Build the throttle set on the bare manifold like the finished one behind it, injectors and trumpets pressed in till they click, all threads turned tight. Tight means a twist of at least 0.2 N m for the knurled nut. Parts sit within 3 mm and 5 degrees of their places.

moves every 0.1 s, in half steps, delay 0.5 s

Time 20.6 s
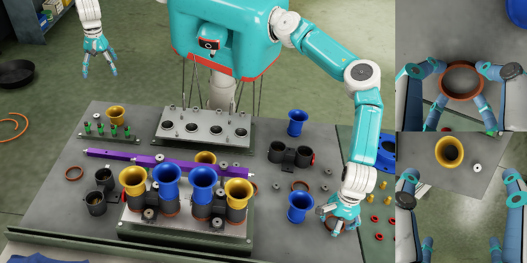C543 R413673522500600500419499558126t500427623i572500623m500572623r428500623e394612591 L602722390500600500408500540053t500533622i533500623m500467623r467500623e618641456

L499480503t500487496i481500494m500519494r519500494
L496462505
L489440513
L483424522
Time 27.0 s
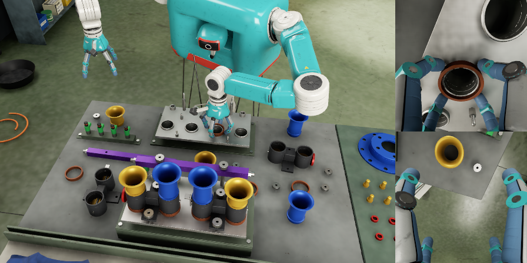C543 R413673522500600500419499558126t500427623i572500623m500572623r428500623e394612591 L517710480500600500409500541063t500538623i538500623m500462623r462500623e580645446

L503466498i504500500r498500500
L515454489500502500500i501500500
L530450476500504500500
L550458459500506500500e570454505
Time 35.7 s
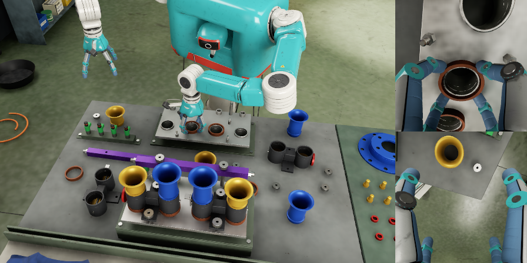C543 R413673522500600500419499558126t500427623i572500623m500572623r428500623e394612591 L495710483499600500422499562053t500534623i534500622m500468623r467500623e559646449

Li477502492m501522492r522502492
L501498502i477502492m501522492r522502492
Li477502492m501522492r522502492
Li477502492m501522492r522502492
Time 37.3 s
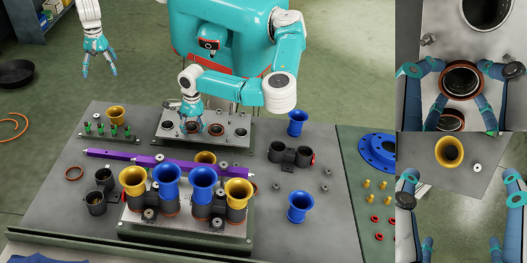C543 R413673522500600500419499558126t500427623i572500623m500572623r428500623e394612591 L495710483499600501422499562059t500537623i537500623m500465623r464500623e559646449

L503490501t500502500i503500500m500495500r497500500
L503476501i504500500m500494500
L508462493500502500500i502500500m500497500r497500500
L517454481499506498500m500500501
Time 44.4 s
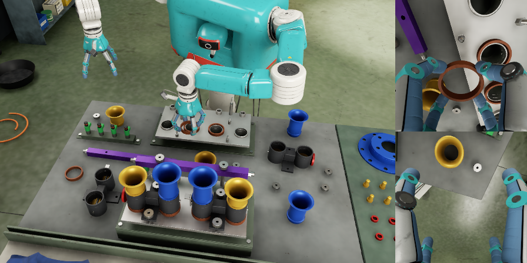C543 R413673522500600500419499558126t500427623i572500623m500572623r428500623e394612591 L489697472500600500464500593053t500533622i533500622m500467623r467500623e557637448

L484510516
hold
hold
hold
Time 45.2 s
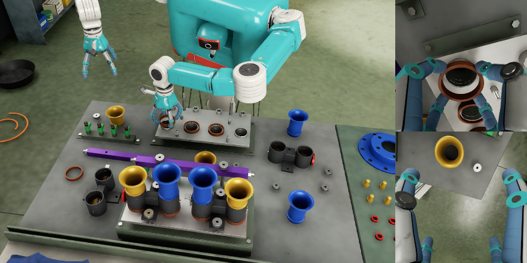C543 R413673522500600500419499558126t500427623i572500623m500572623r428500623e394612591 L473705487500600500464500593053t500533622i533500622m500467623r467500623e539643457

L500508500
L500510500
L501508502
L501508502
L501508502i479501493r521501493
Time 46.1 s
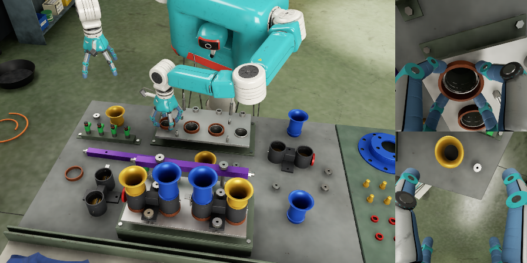C543 R413673522500600500419499558126t500427623i572500623m500572623r428500623e394612591 L473709487500600500464500593053t500533623i533500622m500467623r467500623e539645457

Lt500493498i489501497m500511497r511501497
Lt500501500i499500500m500501500r501500500
Lt500502500i501500500m500499500r499500500
Lt500503500i502500500m500498500r498500500
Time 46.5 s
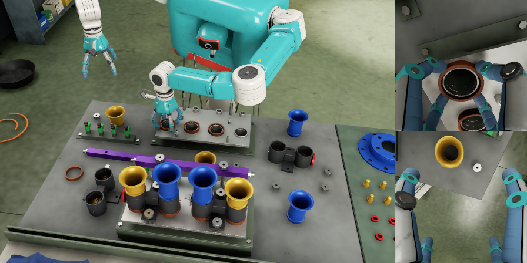C543 R413673522500600500419499558126t500427623i572500623m500572623r428500623e394612591 L473710487500600500464500593056t500535623i535500623m500466623r466500623e539646457

Lt500503500i503500500m500497500r497500500
Lt500503500i504500500m500496500r496500500
Lr497500500
Li503500500
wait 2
L503488501t500503500i504500500m500496500r496500500
L504472500t500504500m500495500
L512458497500494500500m500497500
L528450493500484500500
L552456486500474500500
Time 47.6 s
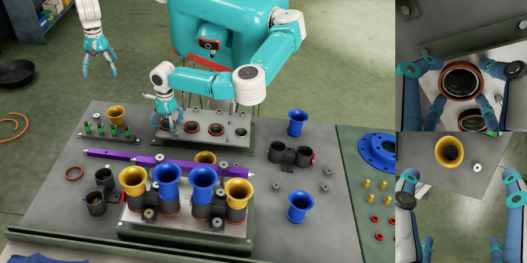C543 R413673522500600500419499558126t500427623i572500623m500572623r428500623e394612591 L473710487500600500464500593064t500539623i539500623m500461623r461500623e539646457

L577468478500466500500
L592482475500462500500
L600490472500460500500
L601496471501460497500
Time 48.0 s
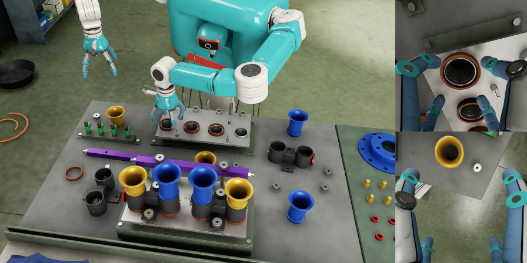C543 R413673522500600500419500558126t500427623i572500623m500572623r428500623e394612591 L476703486500600500459500591071t500542623i543500623m500458623r458500623e542642455

L601498471501458497500
L601498471500458500500
L601498471500458500500
L602496473499458498500
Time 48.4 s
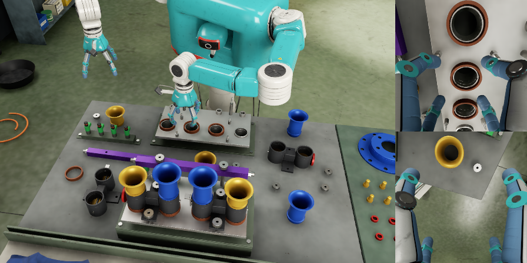C543 R413673522500600500419500558126t500427623i572500623m500572623r428500623e394612591 L495698480499600500435500576072t500542623i543500623m500458623r458500623e560639448

L602496473499458498500
L601498471502460499500
L601500471502460499500
L603502470499458498500
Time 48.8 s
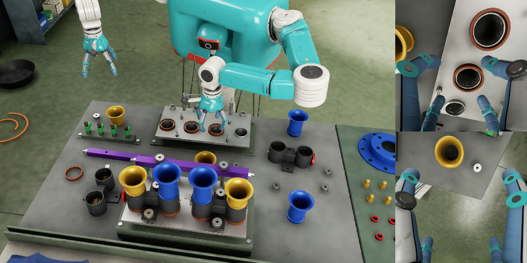C543 R413673522500600500419500558126t500427623i572500623m500572623r428500623e394612591 L517699474499600500414499551072t500542623i543500623m500458623r458500623e584637445

L601504471499458498500
L601506471500458500500
L600508472500458500500
L599508471500458500500
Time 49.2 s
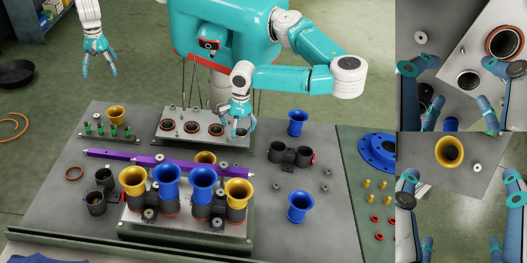C543 R413673522500600500419500558126t500427623i572500623m500572623r428500623e394612591 L540699467500600500402500522072t500542623i543500623m500458623r458500623e610631451

L600510470499458498500
L598510473499460498500
L593510474500462500500
L577510478500468500500
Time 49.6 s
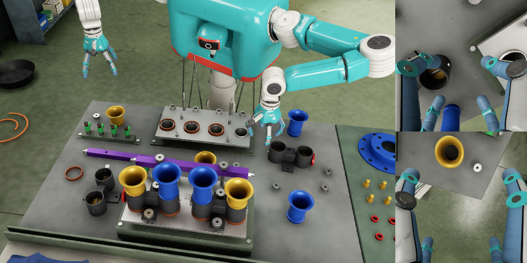C543 R413673522500600500419499558126t500427623i572500623m500572623r428500623e394612591 L562701461500600500401500490072t500542623i543500623m500458623r458500623e630622466

L557506483500476500500
L535502489500486500500
hold
L503498501
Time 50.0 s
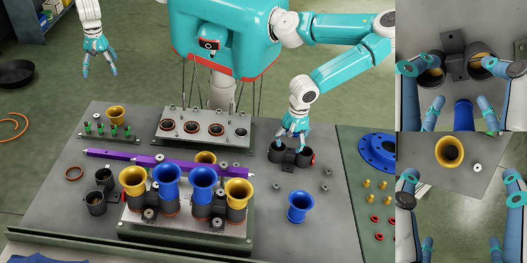C543 R413673522500600500419499558126t500427623i572500623m500572623r428500623e394612591 L583703454500600500408500460072t500542623i543500623m500458623r458500623e640611480

hold
hold
L500510500
L500524500
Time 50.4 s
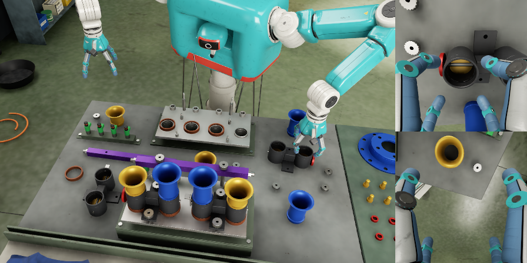C543 R413673522500600500419499558126t500427623i572500623m500572623r428500623e394612591 L592705452500600500414500449072t500542623i543500623m500458623r458500623e641608484

L501534502499500498500
L499536503t500496500i496500500m500504500r504500500
L498528501i495500500m500505500r505500500
L501520502t500495500
L501510502t500496500i495500500m500505500r505500500
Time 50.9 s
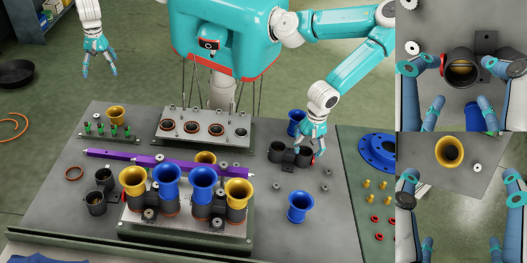C543 R413673522500600500419499558126t500427623i572500623m500572623r428500623e394612591 L592706452500600500414500450072t500542623i543500623m500458623r458500623e641609482

Lt500496500i496500500m500505500r505500500
Lt500496500i496500500m500505500r505500500
Lt500496500i496500500m500505500r505500500
Lt500496500i496500500m500505500r505500500
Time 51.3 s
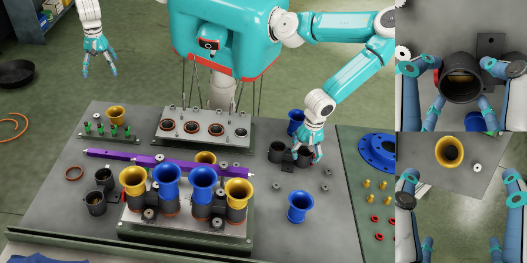C543 R413673522500600500419499558126t500427623i572500623m500572623r428500623e394612591 L591713452500600500414500450066t500540623i540500623m500460623r460500623e640613479

Lt500501500i496500500m500499500r499500500
Lt500493499i490500498m500511497r511500497
Lt500477491i469500486m500532485r532500485
Lt500465481i455500470m500546469r546500469
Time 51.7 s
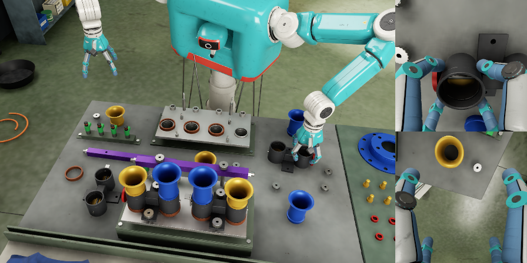C543 R413673522500600500419499558126t500427623i572500623m500572623r428500623e394612591 L591715452500600500414500450054t500534623i534500623m500467623r467500623e639614478

Lt500463477i452500464m500548463r548500463
Lt500464478i452500465m500547465r547500465
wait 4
L500494500
hold
hold
hold
L497478502500504500500
L490462503500508500500
L478450506500524500500
L465442511500540500500
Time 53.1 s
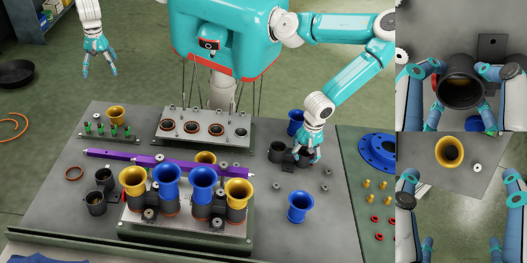C543 R413673522500600500419499558126t500427623i572500623m500572623r428500623e394612591 L592715452501600500414500450049t500531622i532500622m500469622r470500622e639614478

L453442515500546500500
L446450518501546502500
L442458520501546502500
L441462518501548502500
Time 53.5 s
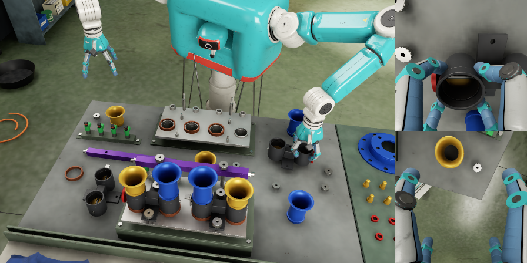C543 R413673522500600500419499558126t500427623i572500623m500572623r428500623e394612591 L589709452501600499409501458049t500531622i532500622m500469622r470500622e640611480

L439464519501548502500
L438468520501546502500
L436472521501546502500e465524456
L436476521503546501500e456520452
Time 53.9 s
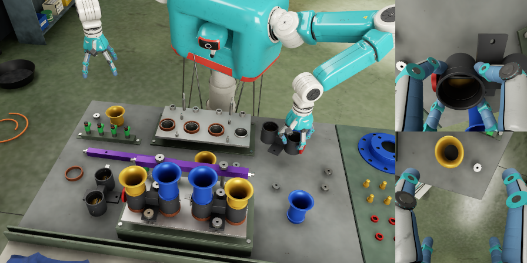C543 R413673522500600500419499558126t500427623i572500623m500572623r428500623e394612591 L578698456501600499400501492049t500531622i532500622m500469622r470500622e638612478

L434478522503546501500e450522450
L434480522501548502500e447524452
L435480519501548502500e439524455
L435478519501546502500e432518459
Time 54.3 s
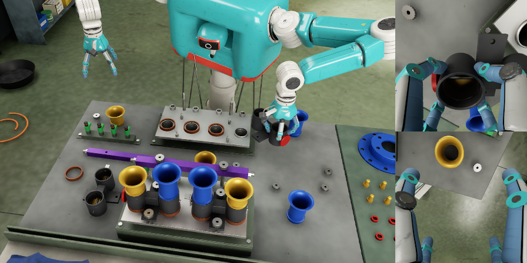C543 R413673522500600500419499558126t500427623i572500623m500572623r428500623e394612591 L564692460501600498404501528049t500531622i532500622m500469622r470500622e632618469

L433478520501546502500e431516461
L434480522503546501500e424514465
L434480522503546501500
L434480522503548501500
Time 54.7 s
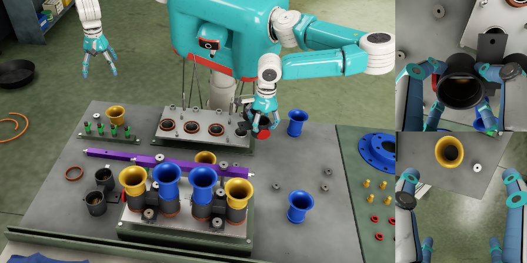C543 R413673522500600500419499558126t500427623i572500623m500572623r428500623e394612591 L549689464501600498420501560049t500531622i532500622m500469622r470500622e620623458

L434482522501548502500
L434488522501546502500
L432492523500546500500
L432498523502546499500
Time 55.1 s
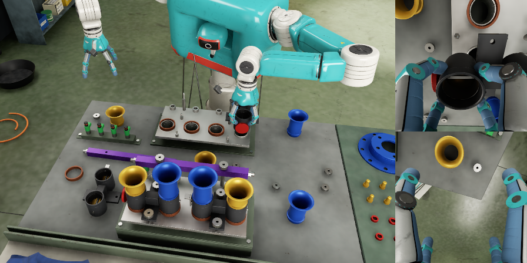C543 R413673522500600500419499558126t500427623i572500623m500572623r428500623e394612591 L534685468500600499446501584049t500531622i532500622m500469622r470500622e604626450

L431502521503548501500
L434504522501548502500
L436506521500546500500
L436508521500546500500
